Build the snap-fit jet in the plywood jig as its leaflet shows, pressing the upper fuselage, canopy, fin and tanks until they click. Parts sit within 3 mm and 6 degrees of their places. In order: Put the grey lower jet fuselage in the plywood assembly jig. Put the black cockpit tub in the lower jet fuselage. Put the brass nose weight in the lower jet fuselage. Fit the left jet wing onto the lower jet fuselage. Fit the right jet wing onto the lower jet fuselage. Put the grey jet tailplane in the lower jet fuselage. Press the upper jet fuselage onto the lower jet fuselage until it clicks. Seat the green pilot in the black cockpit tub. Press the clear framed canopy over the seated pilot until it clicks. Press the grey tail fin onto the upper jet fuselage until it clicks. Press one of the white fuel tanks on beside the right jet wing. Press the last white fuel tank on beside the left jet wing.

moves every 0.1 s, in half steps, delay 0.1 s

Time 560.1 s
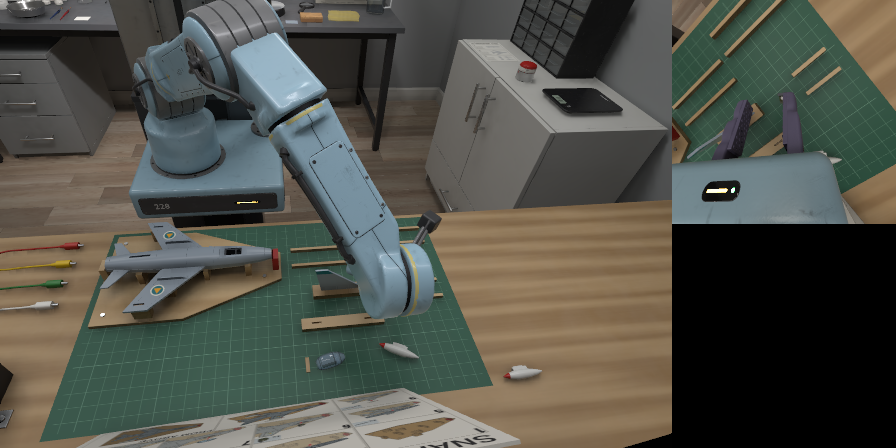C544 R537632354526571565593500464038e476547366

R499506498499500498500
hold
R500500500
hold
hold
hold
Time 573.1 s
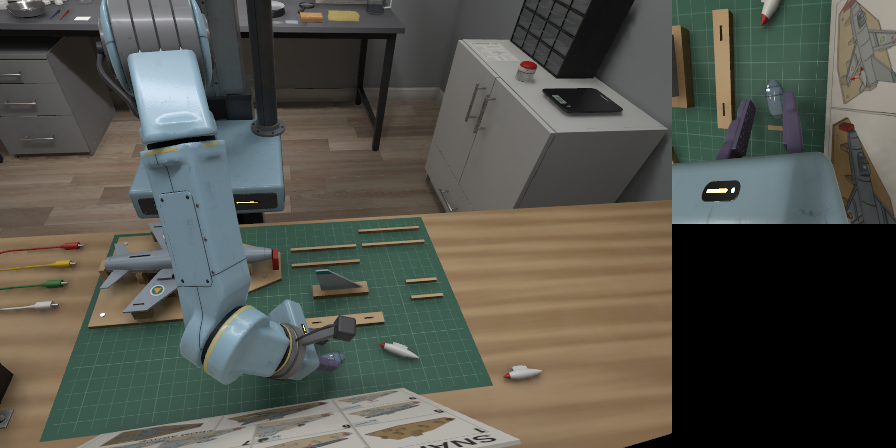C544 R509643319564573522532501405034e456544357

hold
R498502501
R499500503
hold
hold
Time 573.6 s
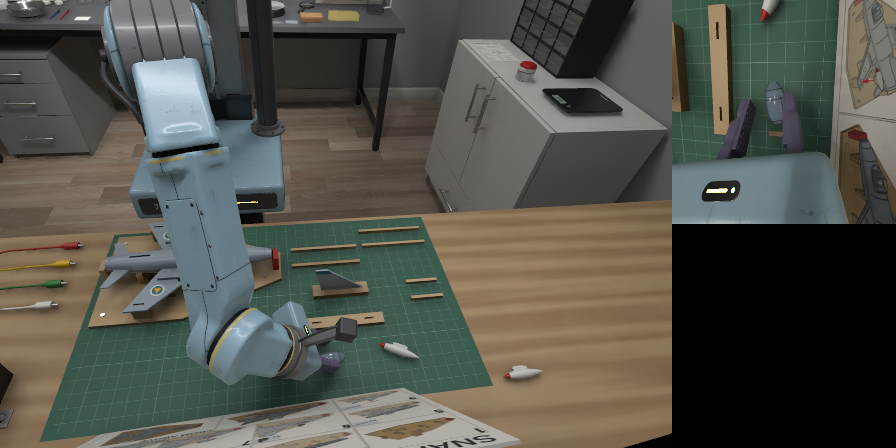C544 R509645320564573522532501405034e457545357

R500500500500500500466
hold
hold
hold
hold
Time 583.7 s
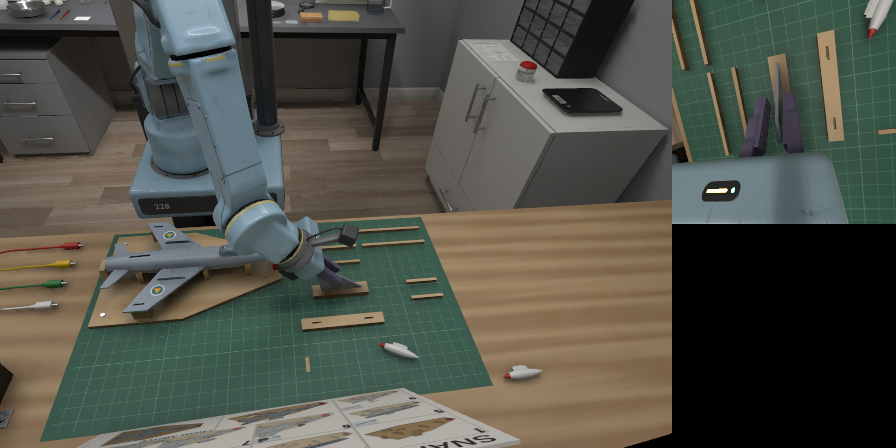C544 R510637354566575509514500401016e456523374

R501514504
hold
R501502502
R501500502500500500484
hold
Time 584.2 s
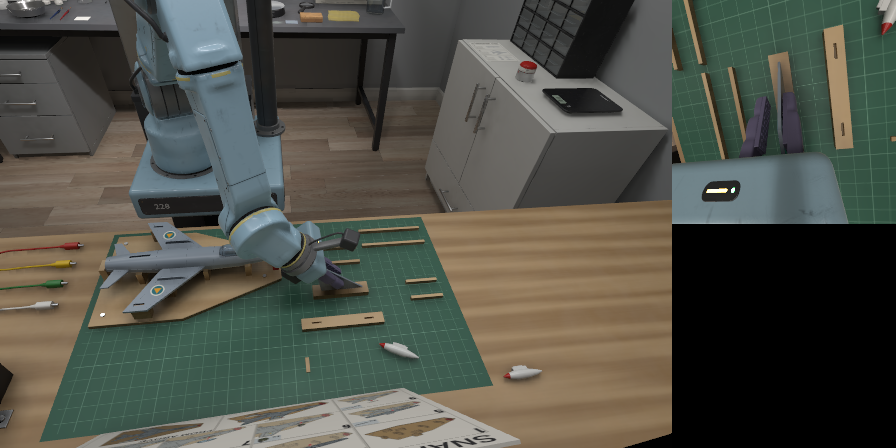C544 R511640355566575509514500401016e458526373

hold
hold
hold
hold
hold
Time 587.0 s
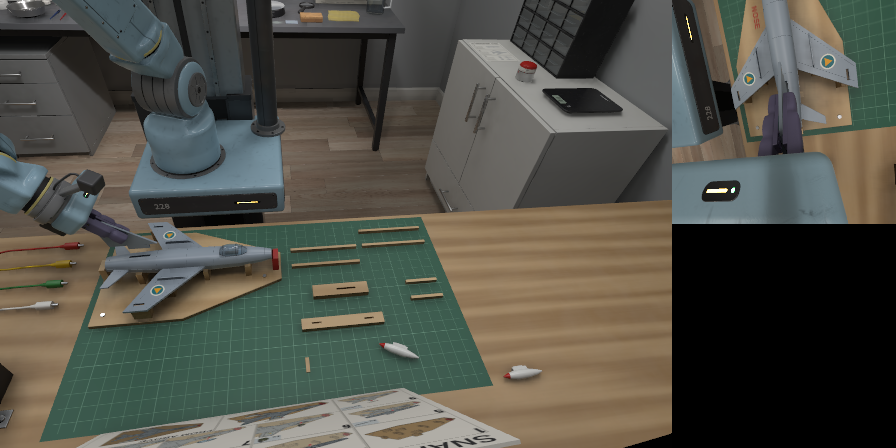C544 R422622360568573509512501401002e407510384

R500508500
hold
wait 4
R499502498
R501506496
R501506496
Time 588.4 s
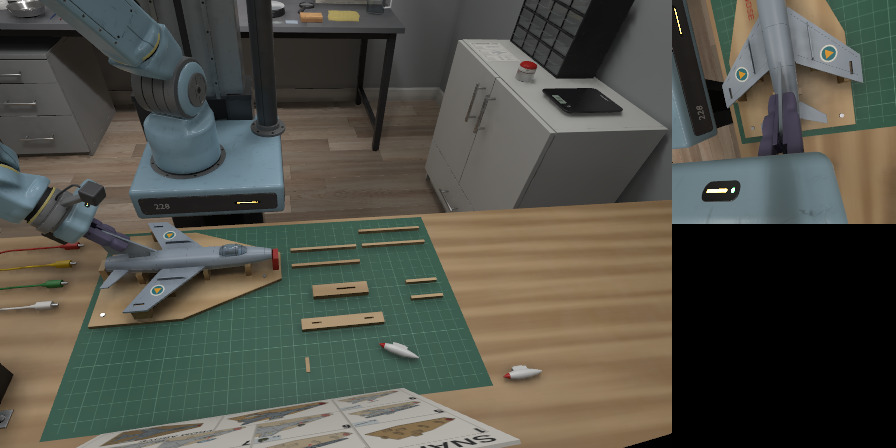C544 R421626359567573509511501401002e405513380

R500508500
R500510500
R500510500
R500508500
R500500500
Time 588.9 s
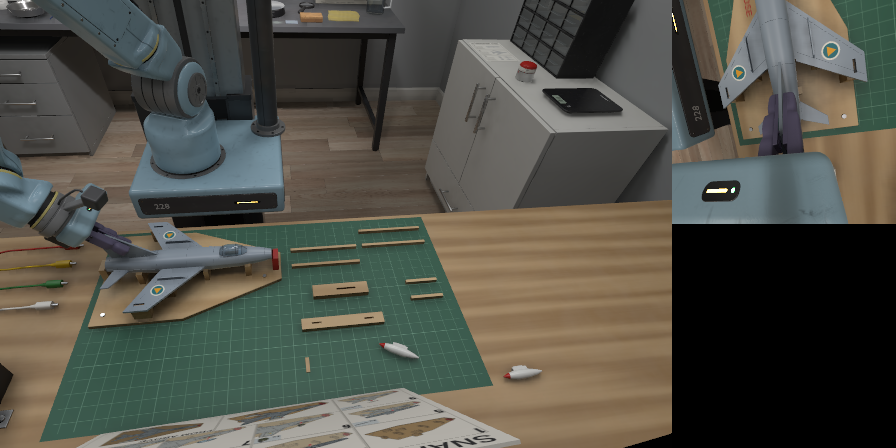C544 R421628359568573508511501401002e404514378

hold
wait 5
R500504500
R500508500
R500510500
R500514500
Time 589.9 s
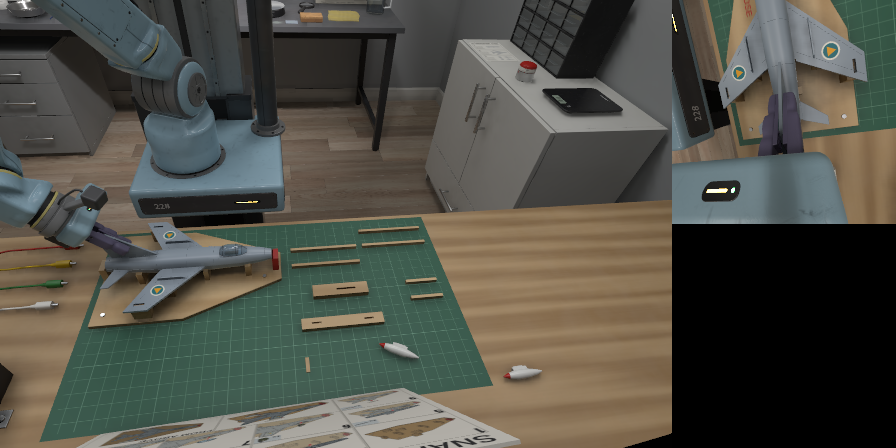C544 R421628359568573508511501401002e404514378

hold
hold
R502510499
R502508499
R502504499
R502502499
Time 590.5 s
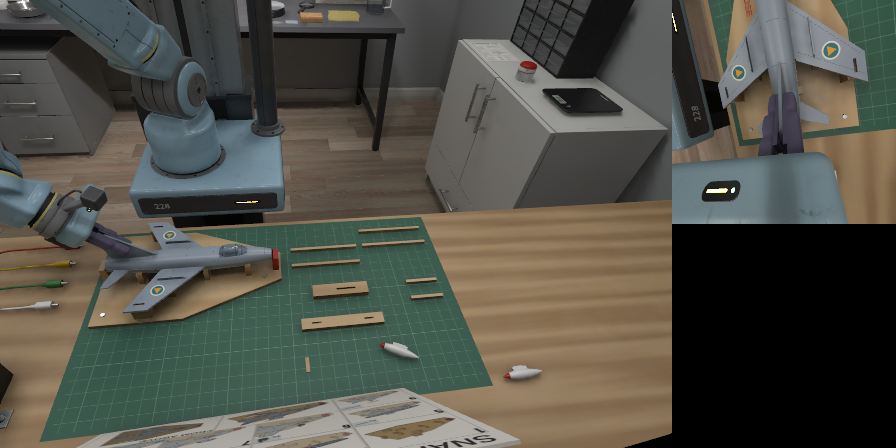C544 R421628359568573508511501401002e404515378

R500500500
hold
hold
R500500500500500500510
R500500500500500500507
hold
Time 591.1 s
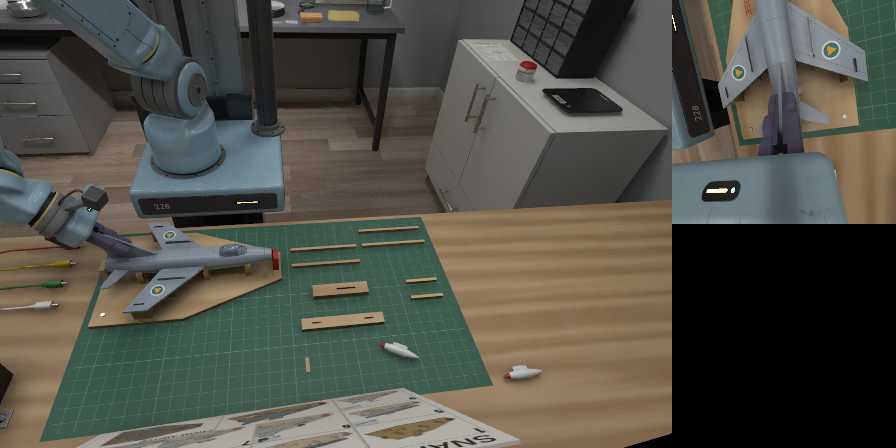C544 R421628359568573508511501401005e404514378

hold
R501500497
hold
R501502497
hold
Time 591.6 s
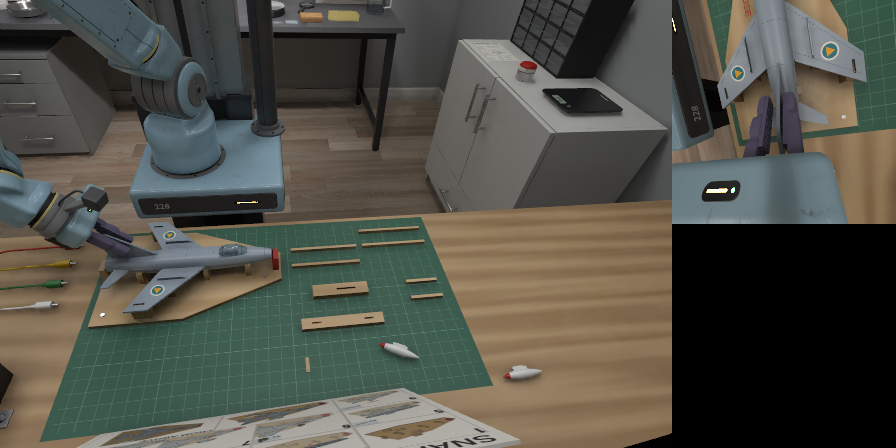C544 R421628359567573508511501401013e405514378

R499500498
hold
hold
R500488500
R503474501500498500500
R516462499500484500500
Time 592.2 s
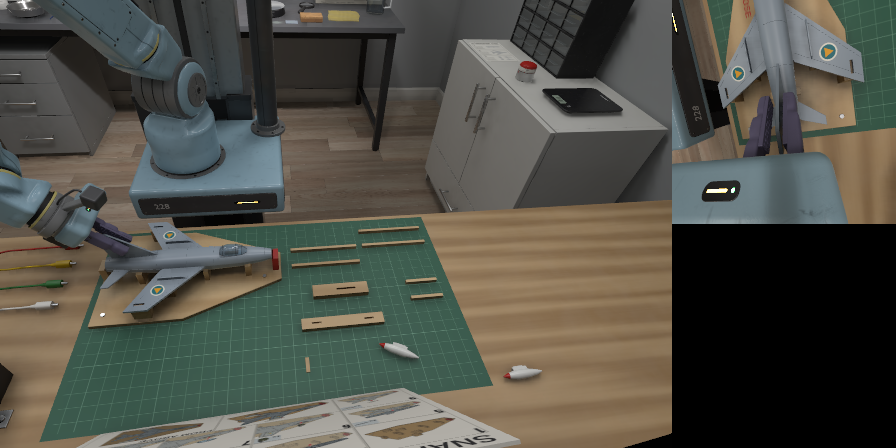C544 R422626359567573509512501401013e405513380

R534458495500470500500
R551466494500450500500
R557480495500436500500
R558494492500430500500
R556498493499430498500
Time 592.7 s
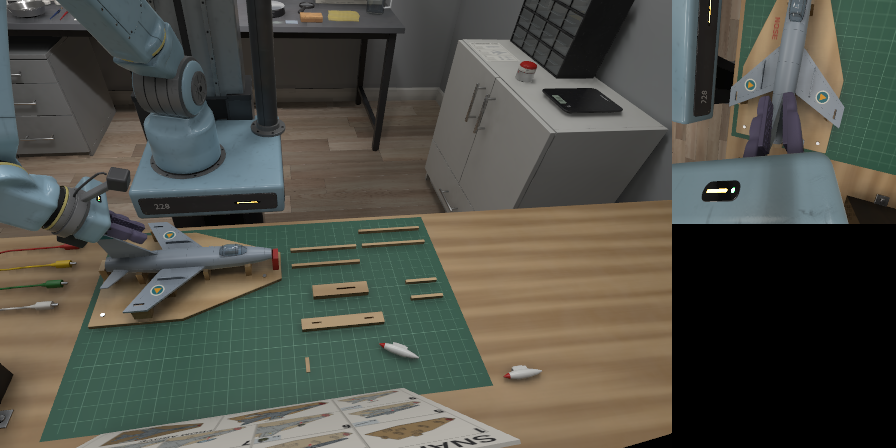C544 R433618358558574535551501414013e413511382

R556498493499430498500
R556500491500430500540
R557502488500430500540
R555504489500430500540
R555506489500430500540
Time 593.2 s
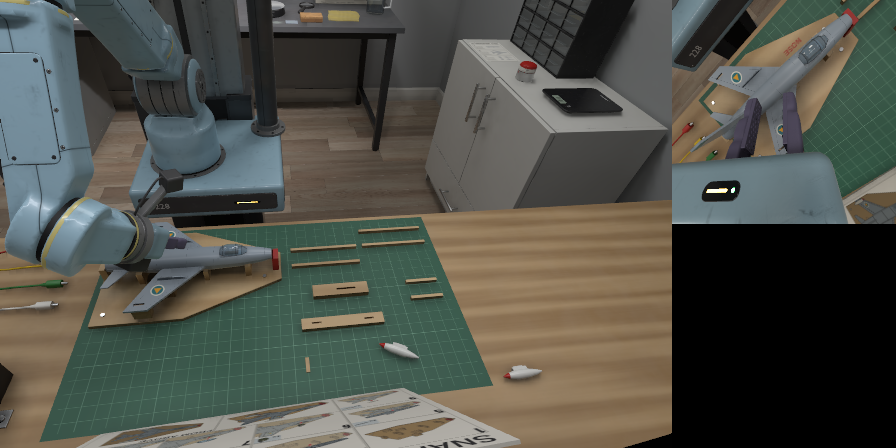C544 R448618355525573563593500464033e426516374

R557506488500430500532
R556506484501430502500
R554506485501430502500
R558508484500428500500
R555508483500430500500
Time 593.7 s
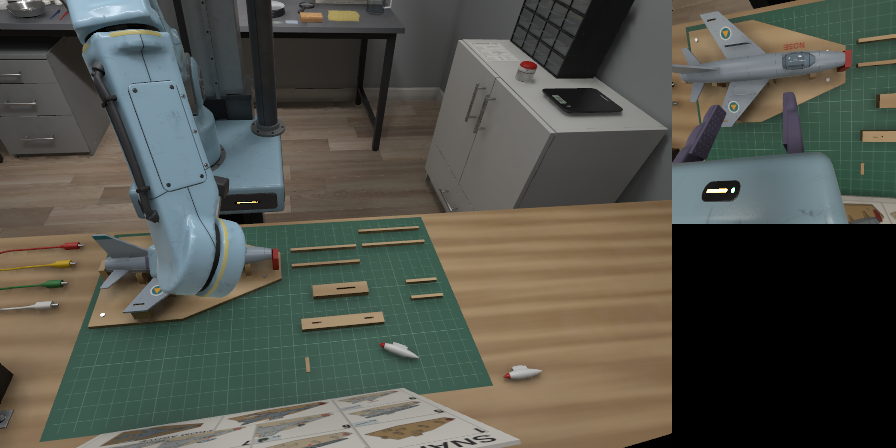C544 R464620351476573563593500536072e446525368

R557508480500432500500
R559510479501430502500
R559510479501430502500
R560510479500430500500
R560510479500432500500
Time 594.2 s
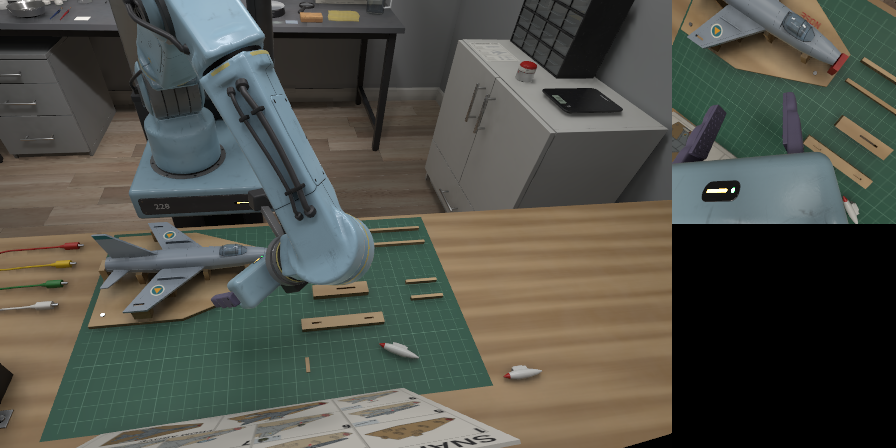C544 R479622346444573539557500582072e461531369

R560510477500430500500
R562510476498428501500
R564510476498428501500
R564512478501430502500
R564514478501430502500
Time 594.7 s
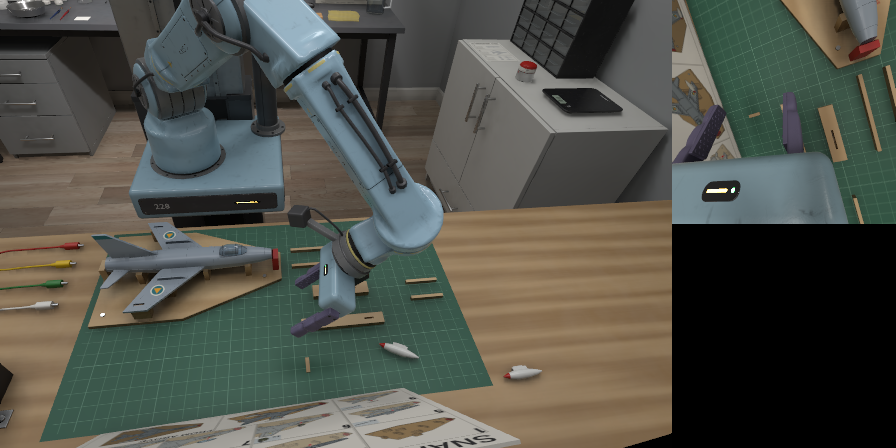C544 R495625340432573496495501600072e476535375

R564514478498430501500
R569514478500428500500
R567516479500430500500e514504510
R567518479500430500500
R565522480500432500500
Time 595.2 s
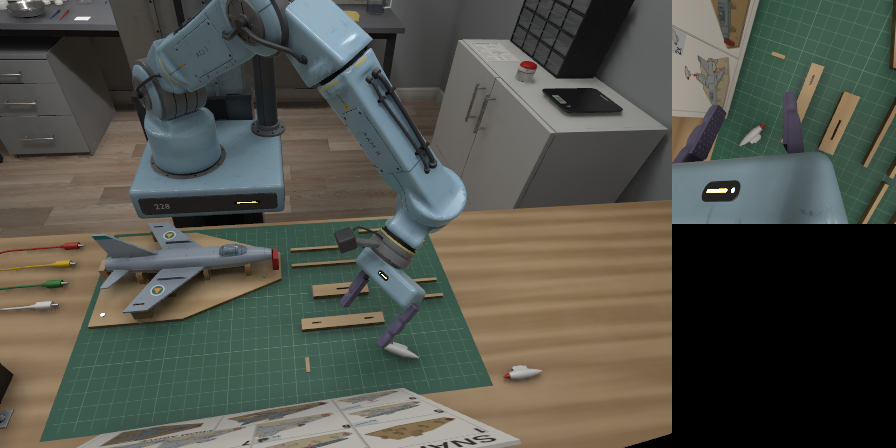C544 R513629334448572455435500576072e484537380

R564526482500436500500
R550534486499452498500
R537538490499470498500
R517530495500486500500
R505520496
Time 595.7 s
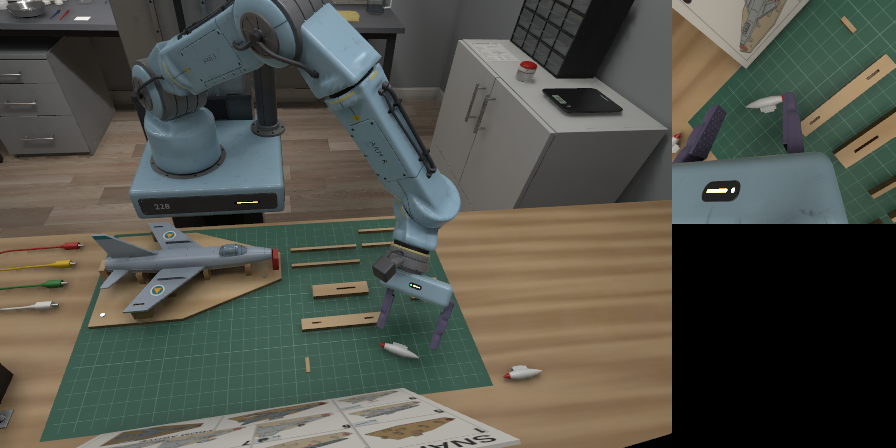C544 R527638330472572436408500540072e488542381

hold
R498504501
hold
hold
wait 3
R497508497500498500500
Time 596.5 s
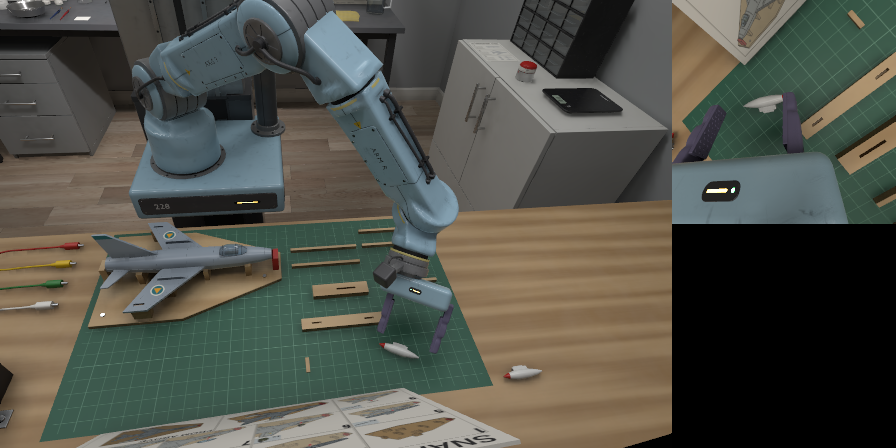C544 R527639330473572436408500540072e488543380

R494518495502496499500
R492530494502494499500
R489536493502494499500
R494528495502494499500
R497516499
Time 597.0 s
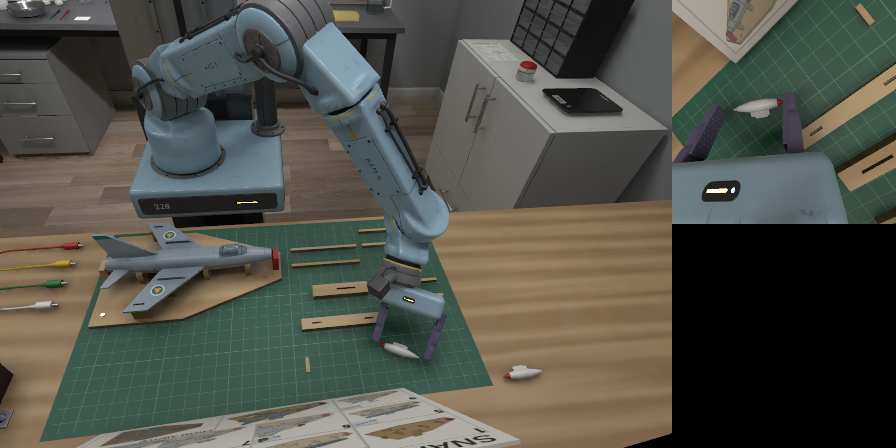C544 R526644329475573436407500536072e488545378

R500506500
R500502500500500500495
R502500499
R504500499500500500460
R504500499500500500460
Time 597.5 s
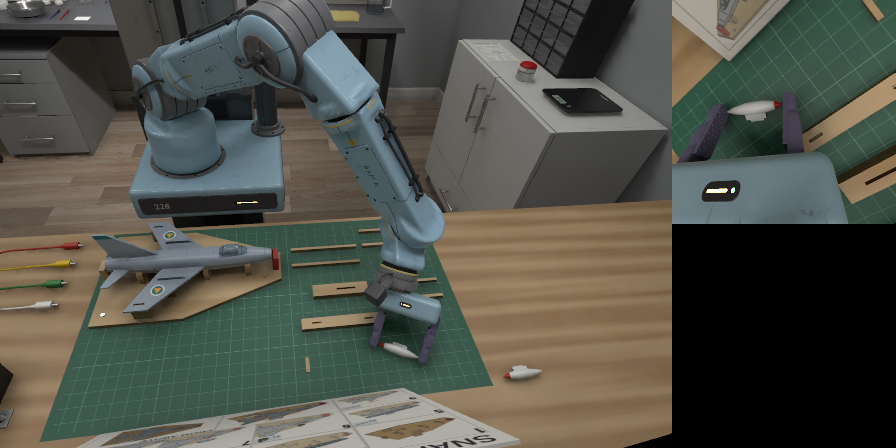C544 R526646328476573436406500535066e488546377

R502500499500500500490
R500500500500500500490
R500500500500500500490
hold
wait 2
R500488500
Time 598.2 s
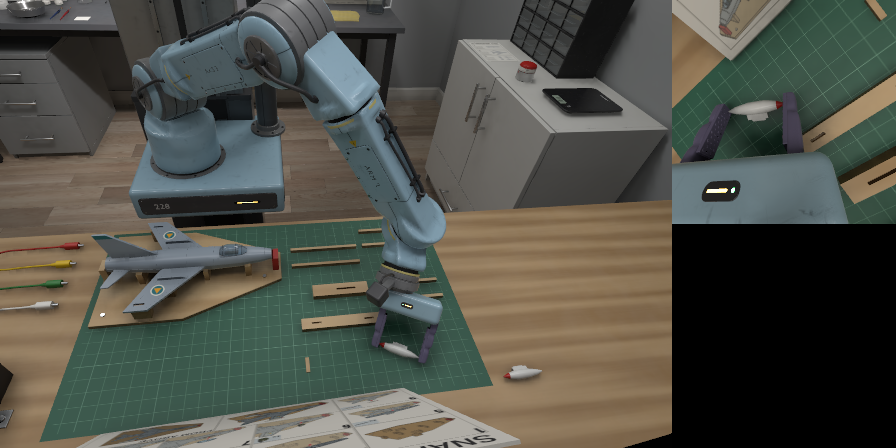C544 R526646328476573436406500535065e488546378

R501476502500504500500
R507470510500520500500
R517470520500540500500e520512510
R524478528501556502500
R527486533503566501500
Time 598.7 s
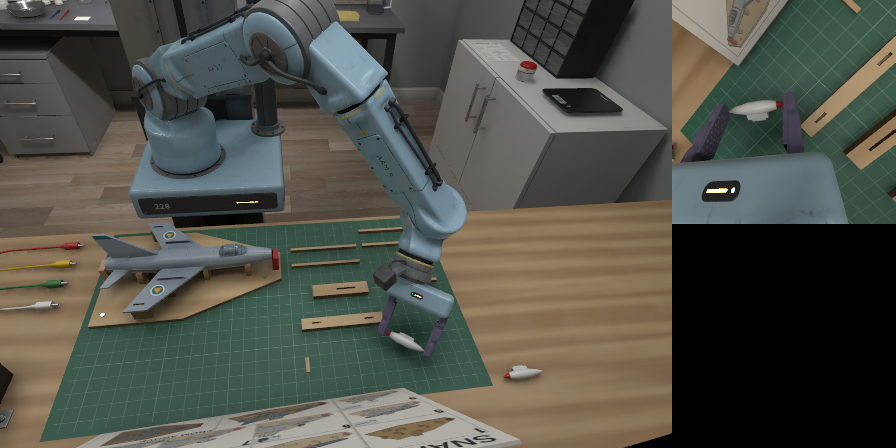C544 R528640331464573442415500553065e490546379

R531492538503570501500
R532496540502570499500
R532502540502568499500
R529506537503564501500
R525514532503552501500
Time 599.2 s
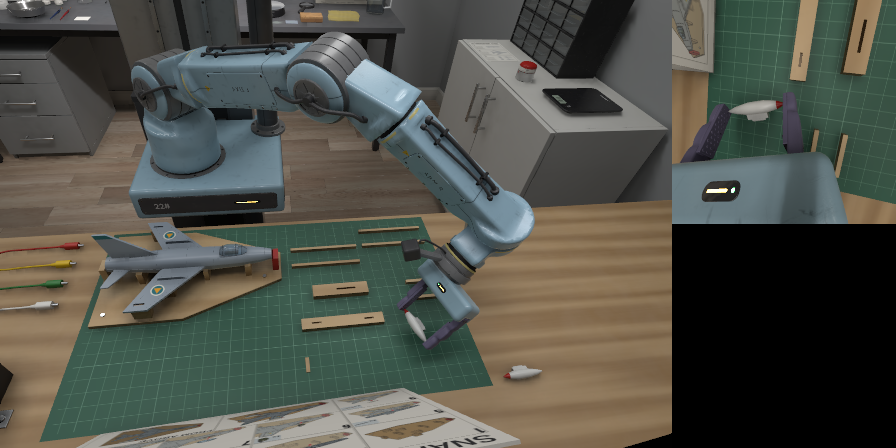C544 R537639342437574478465498593065e502562384

R520522523502536499500
R510522512500520500500
R503516503
R500508500
hold
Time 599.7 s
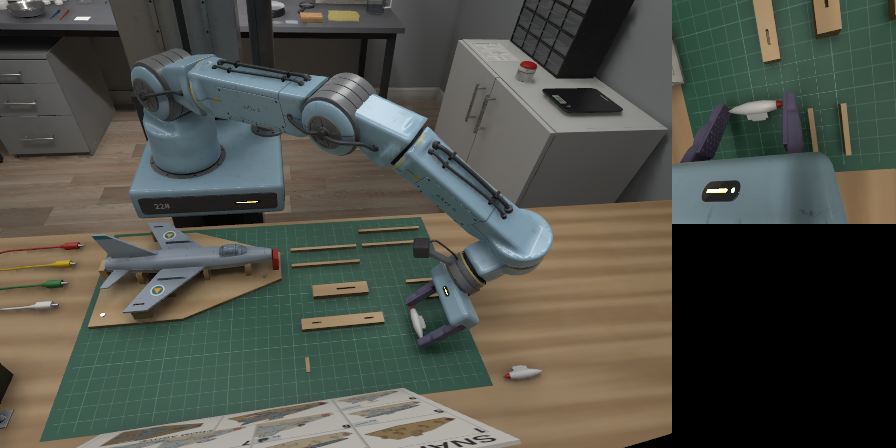C544 R540643346433574493487497599065e507576385

hold
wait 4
R500502500
R500508500
R500510500
R500510500
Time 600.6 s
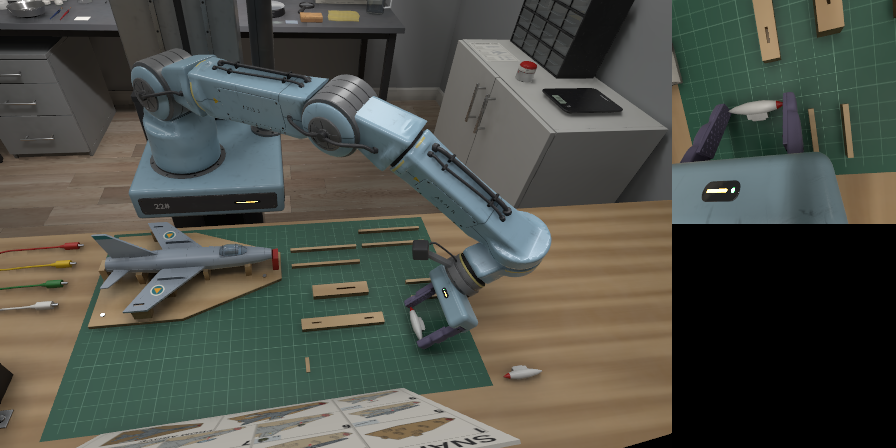C544 R540645346433574493487497599065e507577385

R500508500
R500506500
R500504500
R500504500
hold
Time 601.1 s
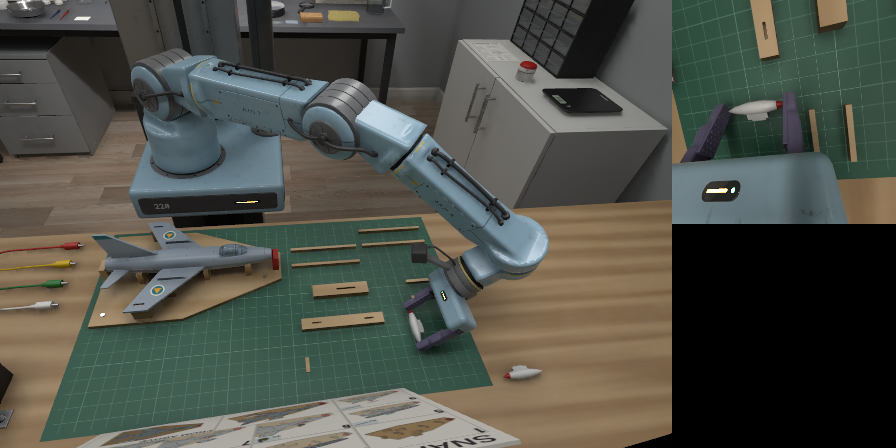C544 R540646346433574493487497599065e508578385

hold
R500502500500500500510
hold
hold
hold
hold
